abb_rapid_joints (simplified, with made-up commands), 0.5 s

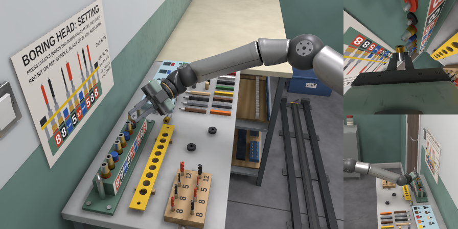R joints 37 67 40 59 47 48 21, 816 -62 960, 60 74 -31, -63 20 -75, 19. Torso joints 481. Base. Camera 524 651 1515, 19 -79 -59, -97 -22 -2
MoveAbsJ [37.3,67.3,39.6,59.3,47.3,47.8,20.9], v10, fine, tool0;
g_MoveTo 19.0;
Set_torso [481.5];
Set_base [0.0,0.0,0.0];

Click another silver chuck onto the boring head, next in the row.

MoveAbsJ [36.4,74.8,38.9,47.7,57.3,57.1,55.6], v100, fine, tool0;
g_MoveTo 0.1;
